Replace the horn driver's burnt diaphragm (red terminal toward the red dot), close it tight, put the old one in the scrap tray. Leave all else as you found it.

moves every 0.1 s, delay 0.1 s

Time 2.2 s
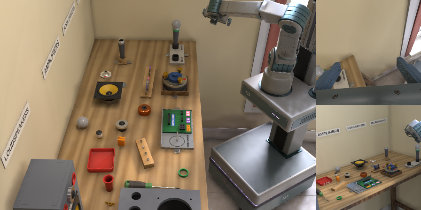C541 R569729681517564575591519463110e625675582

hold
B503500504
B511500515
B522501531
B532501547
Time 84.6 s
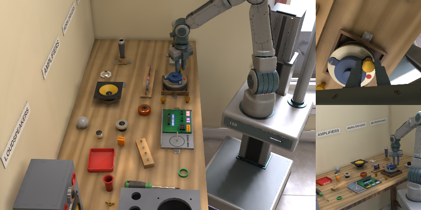C541 R523773634500600500580500560023e597667626

R500498499500446499500e508512526
R500498499499452499500
R500498499499460499500
R500500500500476500500
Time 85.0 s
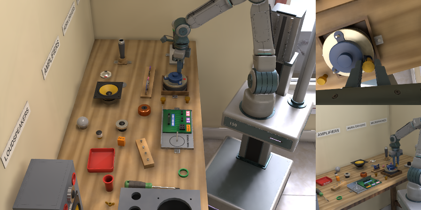C541 R523772634501600500519500598023e600672636

R500501500500491500500
hold
R500500500
R500499500500500500510
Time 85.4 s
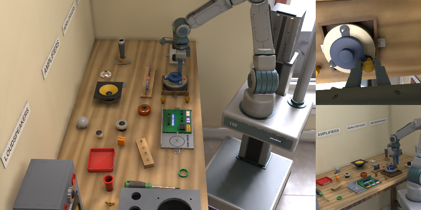C541 R523772634501600500505500600023e600674639

hold
R500500500
hold
R500500500500502500500
R500500500500512500500
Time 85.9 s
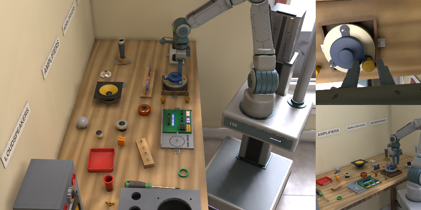C541 R523772634501600500504500600033e600674639

R500500500500525500500
R500500499500537500500
R500500500500544501500
R500500500500548501500
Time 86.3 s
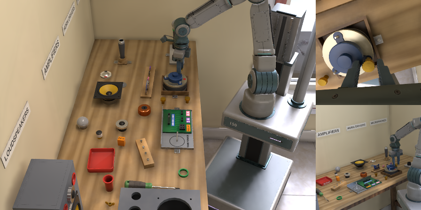C541 R523772634501600500536500593033e599671634

R500500500500549500500
R500500500500549500500
R500500500501549500500
R501501500500549500500e495496487
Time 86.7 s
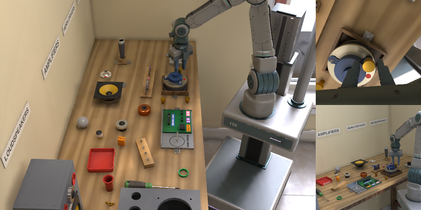C541 R523773634500600500588500547033e596667625

R500501500500548500500
R500500501500542500500
R499500500500535500500
R500500500500521500500
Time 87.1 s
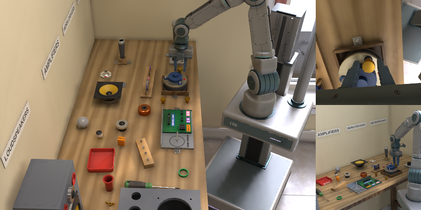C541 R523773634501600500598499481033e594666619

R500500500500508500500
hold
hold
R500500500500499500467
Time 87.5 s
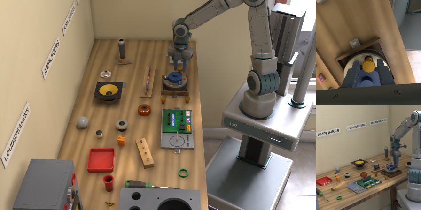C541 R523773634501600500593499463033e594665618

hold
hold
hold
R500500500500499500500
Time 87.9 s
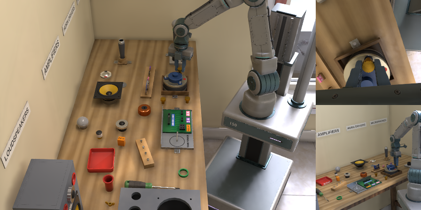C541 R523773634501600500593499464023e594665618

R501500500500488500500
R501500500500474500500e504501507
R501500500500462500500
R500500500500454500500
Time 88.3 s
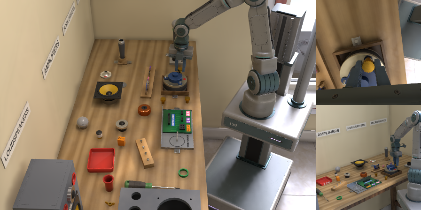C541 R523773634501600500599499488023e594665619

R500500500500450500500e506504515
R501499500500449500500
R501499500500450500500
R500498500500451499500e507508520
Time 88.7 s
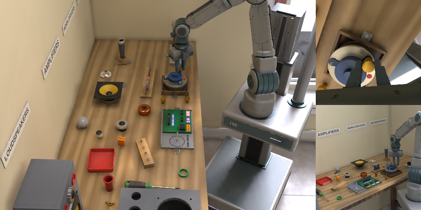C541 R523773634500600500582500557023e597667625

R500499500500456499500
R501499500500463500500
R501499500500478500500
R500499500500492500500
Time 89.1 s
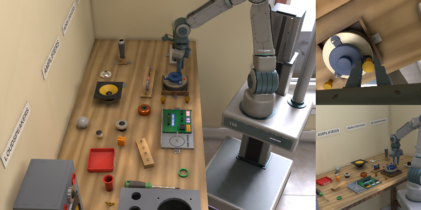C541 R523772634500600500537500593023e599670632

hold
hold
R500494499500500500500
R500488500500502500500
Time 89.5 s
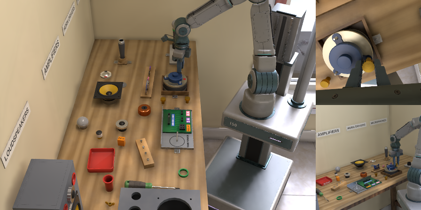C541 R523772634500600500534500594023e600670633

R498481505500515500500
R495478511500530500500
R491484521500541500500
R488494529500547500500e488503503
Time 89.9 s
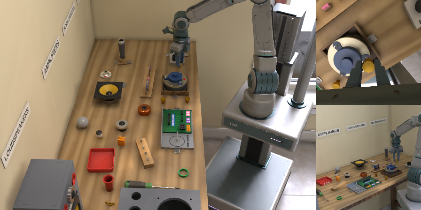C541 R522764637500600500560500580023e601668628

R486503532500549500500e484507510
R487507530500550500500e483507510
R489513525501550501500e483507508
R491519521501550501500
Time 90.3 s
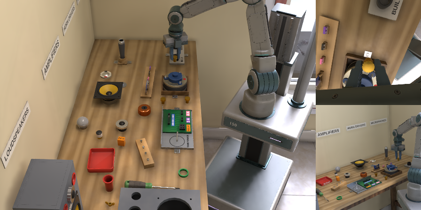C541 R516766650501600499598499521023e594670631

R493527516501550500500
R495532511500549500500
R497534508500544500500
R498531506501537501500
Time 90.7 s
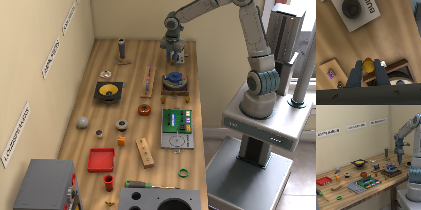C541 R513778656501600500588499452023e586674634

R499524503501522500500
R500515501500508500500
hold
R500502500
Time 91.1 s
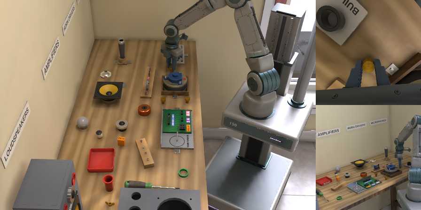C541 R513787657501600500571499430023e581676635

R500500500500500500500
hold
R500499500500500500523
hold
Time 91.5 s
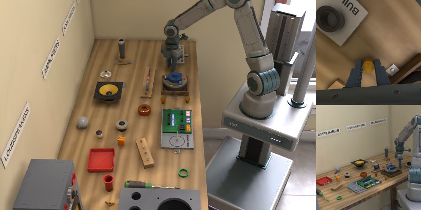C541 R513787657501600500571499430024e581677636

hold
hold
R500499499
R500493499
R500485499501496501500e509494496
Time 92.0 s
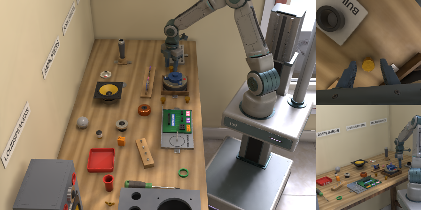C541 R513787657501600500571499430046e581677635

R500472497504481504500e519487489
R500461493508466507500e528480479
R500459484512455508500
R501466476515449507500
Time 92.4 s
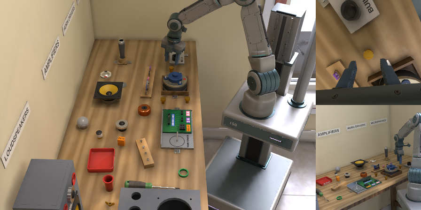C541 R513774655492599507590510458046e588671630

R502479465518447505500
R504490456520448503500
R504496450522449501500
R505499451523451500500
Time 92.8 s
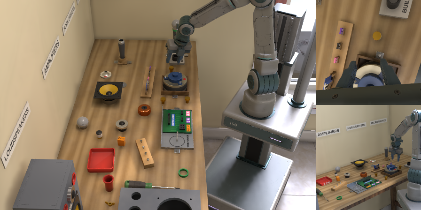C541 R514766640475595520592517535046e599662611

R504506462521461499500
R502512476516473499500
R500515489508485499500
R500515496
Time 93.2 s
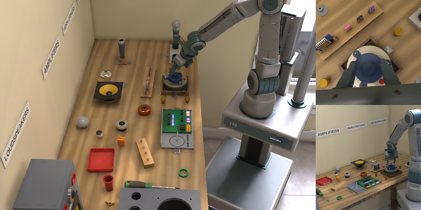C541 R516769626463588529562500579046e603660593

hold
R499504500
R500500500
hold
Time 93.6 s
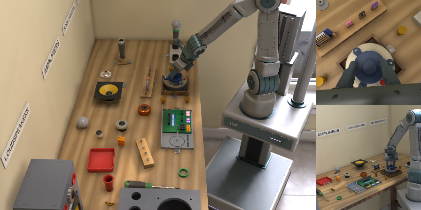C541 R516772625462588529560499580046e601660598

hold
R500500500500500500460
R500500500500500500460
R500500500500500500469
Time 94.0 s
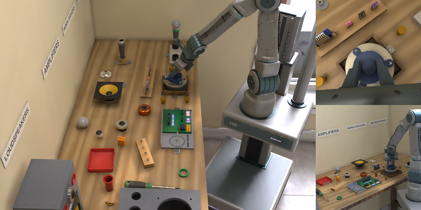C541 R516772625462588529560499580026e601660598

hold
R500499500
R501495501
R501489502
R499482504
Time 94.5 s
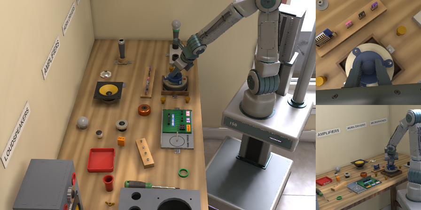C541 R516771625462588529560499580026e601660596

R496478509
R491484524
R485494537
R481500547
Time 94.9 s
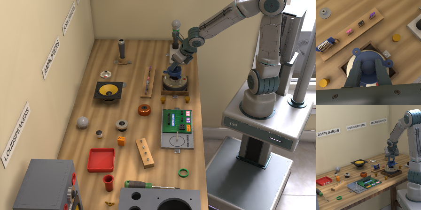C541 R514764630462588529560499580026e603660591

R480500548
R480500548
R480500549
R480500549
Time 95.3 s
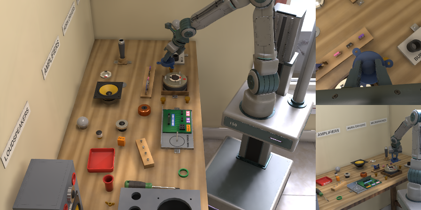C541 R505764650462588529560500580026e598663614

R481500548
R481501547
R481506545
R485520538
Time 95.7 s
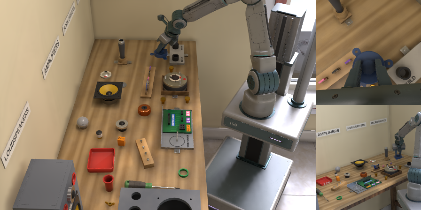C541 R497764670462588529560500580026e593670631

R488533529
R492539518
R496537509
R498527503
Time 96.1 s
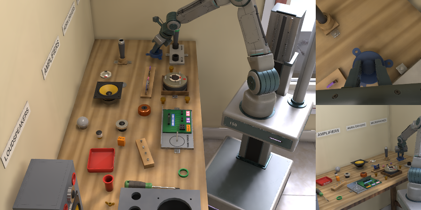C541 R491776683462588529560500580026e585679643

R500516500
R501507499
hold
R500500500
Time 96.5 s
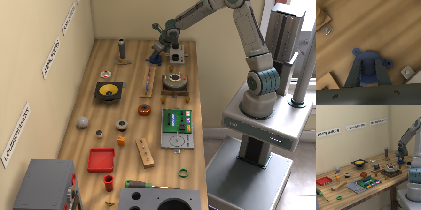C541 R491785684462588529560500580026e581682644

hold
R500500500500500500540
R500500500500500500540
R500500500500500500540
R500500500500500500513
